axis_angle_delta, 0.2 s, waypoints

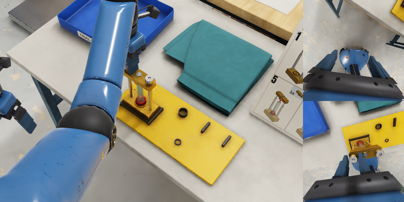R 663 -111 183, 0 0 -100, -41 -91 0, 31. L 443 121 131, 8 -9 -99, -11 -99 9, 94. Base. Camera 108 -373 912, 53 19 -83, 31 -95 -2

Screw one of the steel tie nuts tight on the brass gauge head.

right position: 0.0 0.0 0.1; rotation: 0.00 0.00 1.00 16.5; gripper: 1.0
base: 0.0 0.0 0.0
